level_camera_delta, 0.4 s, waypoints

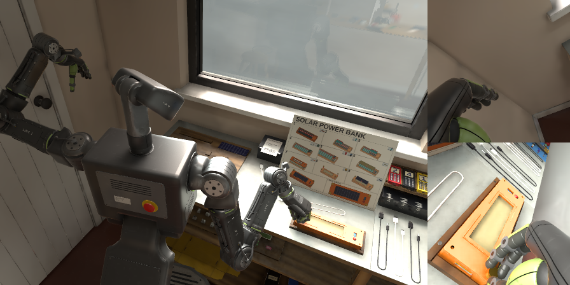R 344 958 762, 3 100 -1, 93 -3 -37, 4, tips 14 37 123, 25 58 126, 6 54 124, -10 43 56, -22 41 51. L -530 612 1158, 0 100 0, -24 0 -97, 96, tips 15 12 123, 21 -106 124, 4 -106 125, -13 -107 122, -28 -104 102. Base. Camera 1006, 2 62 79, 100 -3 0

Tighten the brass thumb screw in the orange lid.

R500500499500501500507t500495500i500505500m500505500r500500500l501499501 L500500499 B500500500
